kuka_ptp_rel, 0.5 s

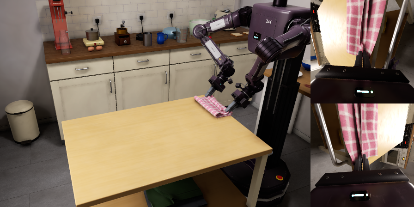R joints 66 39 -146 120 62 -64 -17, 372 -125 840, 73 10 -68, 68 -1 73, 3. L joints 86 15 -147 122 -23 -77 78, 369 86 841, 72 -10 -68, -69 0 -73, 2. Torso joints 789. Base. Camera 1258 1172 1597, -33 -82 -47, -93 38 0

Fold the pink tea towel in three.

R: PTP_REL {A1 -0.28, A2 -0.98, A3 -1.04, A4 0.04, A5 2.81, A6 -0.34, A7 -1.57}
R: GRIP(0.0)
L: PTP_REL {A1 -0.91, A2 -0.26, A3 -0.21, A4 0.22, A5 0.20, A6 -1.19, A7 0.04}
L: GRIP(1.8)
